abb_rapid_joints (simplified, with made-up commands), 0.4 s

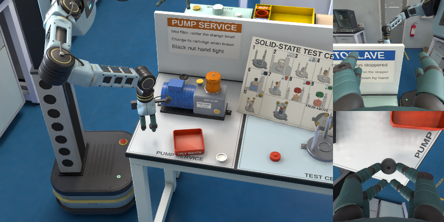R joints 47 89 -77 116 -105 64 -69, 348 -398 867, 0 0 -100, 16 -99 0, 24, tips 19 -20 131, 19 21 131, -19 11 128, -19 -10 128. L joints 24 27 -9 91 116 -95 20, 440 109 1094, -22 -97 -11, -98 22 -1, 112, tips 19 66 131, 19 -66 131, -19 -66 131, -19 66 131. Torso joints 759. Base. Camera 503 -1634 2050, -5 74 -67, 100 3 -5
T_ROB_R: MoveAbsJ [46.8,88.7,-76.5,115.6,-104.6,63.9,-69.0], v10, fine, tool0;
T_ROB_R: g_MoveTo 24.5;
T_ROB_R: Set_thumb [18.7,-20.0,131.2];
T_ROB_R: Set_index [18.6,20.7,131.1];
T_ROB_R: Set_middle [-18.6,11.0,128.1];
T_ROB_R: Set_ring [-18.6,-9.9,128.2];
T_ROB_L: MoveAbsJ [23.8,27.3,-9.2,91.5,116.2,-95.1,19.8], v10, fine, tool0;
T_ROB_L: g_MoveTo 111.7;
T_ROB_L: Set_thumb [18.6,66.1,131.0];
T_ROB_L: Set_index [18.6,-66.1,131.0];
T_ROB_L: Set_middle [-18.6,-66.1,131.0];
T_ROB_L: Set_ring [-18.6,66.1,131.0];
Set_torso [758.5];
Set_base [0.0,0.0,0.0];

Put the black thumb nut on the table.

T_ROB_R: MoveAbsJ [41.9,87.4,-80.2,112.2,-108.5,56.0,-69.0], v150, fine, tool0;
T_ROB_R: g_MoveTo 10.9;
T_ROB_R: Set_thumb [18.7,-18.3,131.2];
T_ROB_R: Set_index [19.6,17.8,130.1];
T_ROB_R: Set_middle [-18.6,19.0,130.1];
T_ROB_R: Set_ring [-18.6,-17.9,130.2];
Set_base [-0.1,0.0,0.0];
